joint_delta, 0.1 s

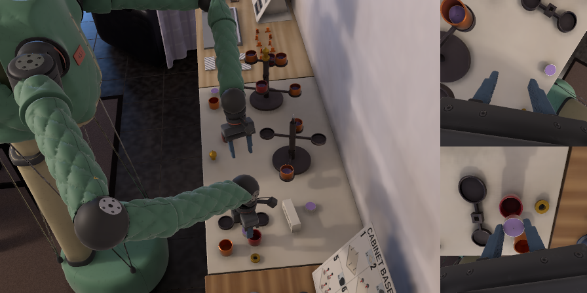R joints 86 67 -119 107 -104 59 32, 669 -465 79, 0 -1 -100, 23 -97 1, 35. L joints 78 16 -103 102 -110 63 15, 679 -176 143, 6 -23 -97, -97 -26 0, 54. Torso joints 849. Base. Camera 634 -1354 1397, -2 70 -72, 100 -6 -8

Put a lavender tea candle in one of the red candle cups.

R500500500500500500500465 L494450468493494539550500 B500500500
